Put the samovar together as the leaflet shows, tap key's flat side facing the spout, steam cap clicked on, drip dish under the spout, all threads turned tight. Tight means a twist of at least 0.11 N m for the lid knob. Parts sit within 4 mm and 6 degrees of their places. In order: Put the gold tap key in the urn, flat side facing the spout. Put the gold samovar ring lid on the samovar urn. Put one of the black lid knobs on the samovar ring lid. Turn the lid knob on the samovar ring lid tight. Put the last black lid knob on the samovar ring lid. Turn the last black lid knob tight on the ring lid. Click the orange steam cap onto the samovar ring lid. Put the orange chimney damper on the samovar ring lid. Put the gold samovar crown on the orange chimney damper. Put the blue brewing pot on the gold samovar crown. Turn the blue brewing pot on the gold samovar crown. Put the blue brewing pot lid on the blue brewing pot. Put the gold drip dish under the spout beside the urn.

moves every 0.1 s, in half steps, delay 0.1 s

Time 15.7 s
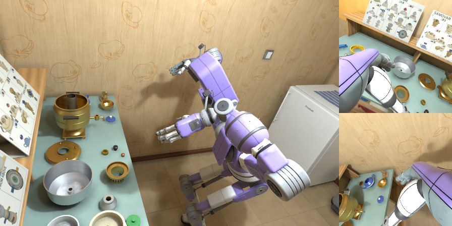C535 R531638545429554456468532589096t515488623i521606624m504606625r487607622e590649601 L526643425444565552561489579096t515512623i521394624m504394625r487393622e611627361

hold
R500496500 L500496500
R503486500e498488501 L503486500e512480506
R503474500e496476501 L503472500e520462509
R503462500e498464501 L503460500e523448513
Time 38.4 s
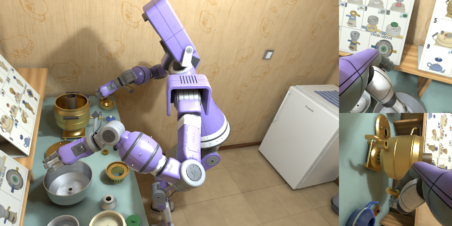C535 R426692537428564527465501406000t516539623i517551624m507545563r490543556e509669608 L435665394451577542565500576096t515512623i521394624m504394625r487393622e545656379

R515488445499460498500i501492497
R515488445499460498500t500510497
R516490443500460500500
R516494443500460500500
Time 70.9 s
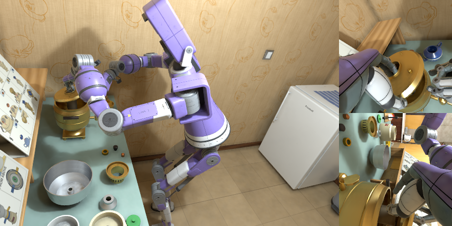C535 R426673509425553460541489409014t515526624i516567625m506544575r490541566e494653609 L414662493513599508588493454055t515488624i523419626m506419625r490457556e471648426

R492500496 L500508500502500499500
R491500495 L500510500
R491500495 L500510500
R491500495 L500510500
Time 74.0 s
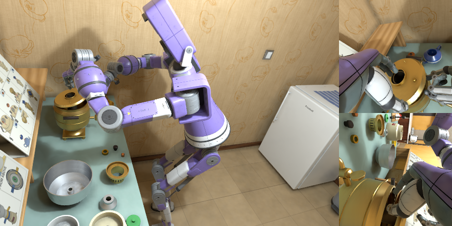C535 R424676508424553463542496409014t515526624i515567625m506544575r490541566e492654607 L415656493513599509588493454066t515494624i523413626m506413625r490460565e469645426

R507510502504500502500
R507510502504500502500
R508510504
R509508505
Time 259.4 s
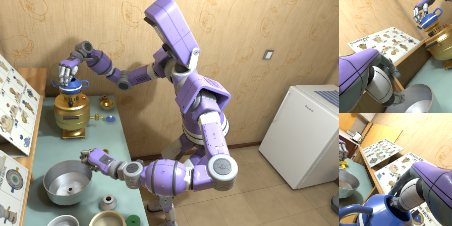C535 R402650491489585448481447417000t515539624i524554625m507555626r490541559e461670557 L455683403442577527569564468034t515477624i524429625m506429625r490460566e570643375

R498500501500502500500
R496496501494512502500t502518493m499490495r500501498
R494490502490524503500
R492488503492534503500
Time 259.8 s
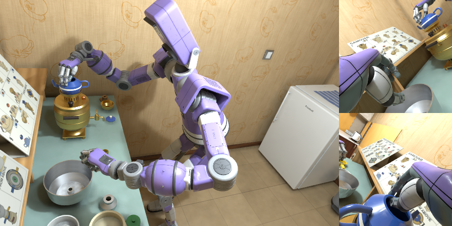C535 R402650491485584447477445420000t515539624i524554625m507554625r490542556e463672558 L455683403442577527569564468034t515477624i524429625m506429625r490460566e570643375

R494492505497536502500
R494496505498538501500t502520492r500501500e517522499
R492498503500538500500t502522491i498493497m498489494
R495496504500536500500t502524490i498491497m498488494
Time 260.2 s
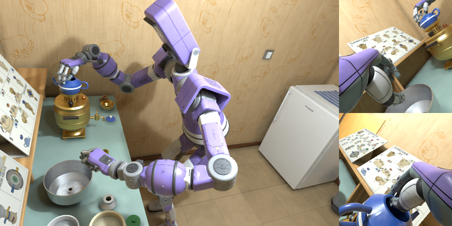C535 R399649492471582451458443430000t515539624i524554625m507554625r490543556e466677558 L455683403442577527569564468034t515477624i524429625m506429625r490460566e570643375

R495496504500538500500t503525488i498491496
R495498507500538500500t503525489
R494498505500536500500
R495498507501538502500
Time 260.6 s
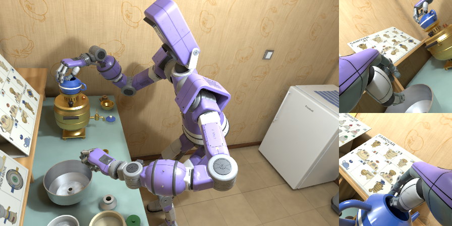C535 R398649493460582459443443441000t515539624i524554625m505553625r490543556e468679557 L455683403442577527569564468034t515477624i524429625m506429625r490460566e570643375

R497498505501538502500
R498500507500538500500
R498500507502536499500
R496498508502536499500
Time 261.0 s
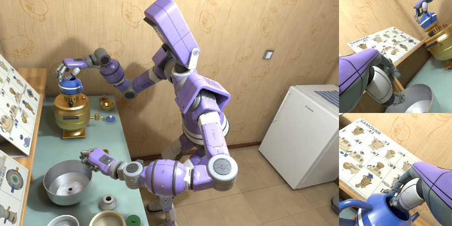C535 R396649495450582471429442459000t515539624i524554625m505553625r490543556e470682552 L455683403442577527569564468034t515477624i524429625m506429625r490460566e570643375

R498496507500538500500
R498498507500538500500
R498500507500538500500t502525488
R499500508502538499500
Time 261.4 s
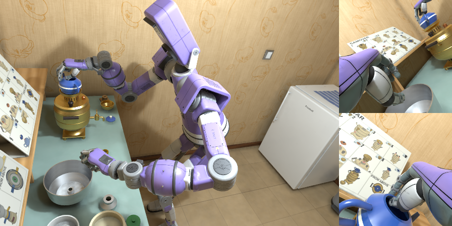C535 R395649497444582487420442482000t515539624i524554624m505553625r490543556e470683543 L455683403442577527569564468034t515477624i524429625m506429625r490460566e570643375

R499498508502538499500
R501498507502538499500
R501500507500536500500e490488475
R502498506501534502500e484482490
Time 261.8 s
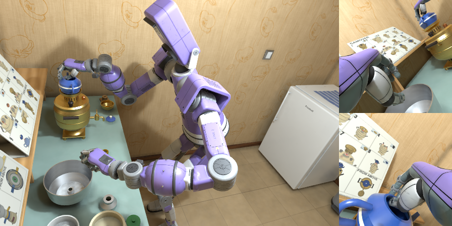C535 R395649499443582502418443504000t515539624i524554624m505553625r490543556e469681536 L455683403442577527569564468034t515477624i524429625m506429625r490460566e570643375

R501498507501530502500
R501498504502518499500
hold
hold
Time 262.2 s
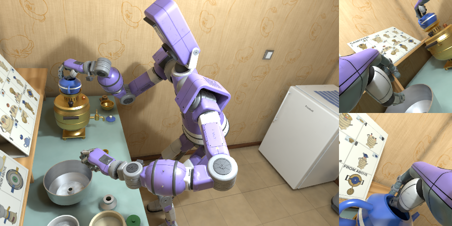C535 R395649501443582512420442517000t515539624i524554624m505553625r490543556e467679535 L455683403442577527569564468034t515477624i524429625m506429625r490460566e570643375

Rt501525489
R500500500
R500504500503494498500
R497508500506490495500
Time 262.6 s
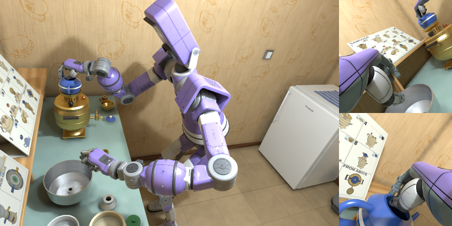C535 R395649501444582513420442517000t515539624i524554624m505553625r490543556e467679535 L455683403442577527569564468034t515477624i524429625m506429625r490460566e570643375

R498510501
R500510500502498496500
R502506499
R500498500500500500500
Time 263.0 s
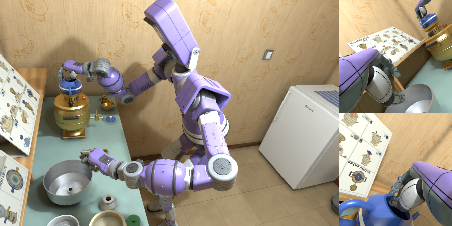C535 R395651501446583513418444512000t515539624i524554624m505553625r490543556e467680536 L455683403442577527569564468034t515477624i524429625m506429625r490460566e570643375

R500498500
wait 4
R500500500t500523490m500490495
Rt500511497i499496499m500495498
Rt500499500i500501500m500501500
Ri500501500
Rt500499500i500502500m500502500
Rt500499500i500502500m500502500
Rt500497500i500504500m500504500
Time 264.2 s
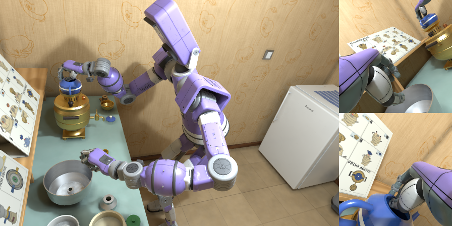C535 R395651501445583513418444512004t515536625i524556625m505556625r490543556e467680536 L455683403442577527569564468034t515477624i524429625m506429625r490460566e570643375

Rt500490499i500510500m500510500r500498504
Rt500490500m501510500r500499505
Ri500507501m501508500r500499505
Rm501504500r500499506
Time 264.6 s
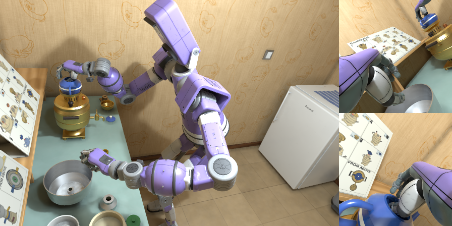C535 R395651501445583513418444512024t514527624i524566625m505566625r490542560e467680536 L455683403442577527569564468034t515477624i524429625m506429625r490460566e570643375

hold
Ri500501500m501500500r500499504
hold
hold
hold
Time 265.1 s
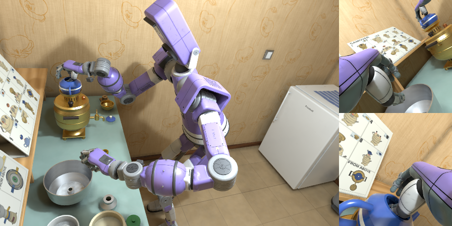C535 R395651501445583513418444512026t514526625i524567626m506567625r490540566e467680536 L455683403442577527569564468034t515477624i524429625m506429625r490460566e570643375

R502482499
R503462498
R504448499
R503446500
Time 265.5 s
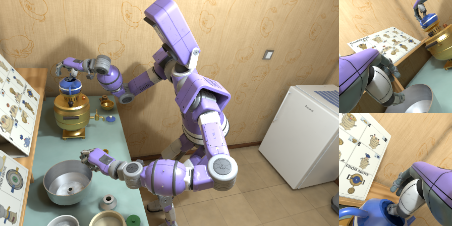C535 R396644501445583513418444512027t514525625i524567626m506567625r490540566e464677533 L455683403442577527569564468034t515477624i524429625m506429625r490460566e570643375

R500446500t501501500
R498448501
R500460500
R500470500
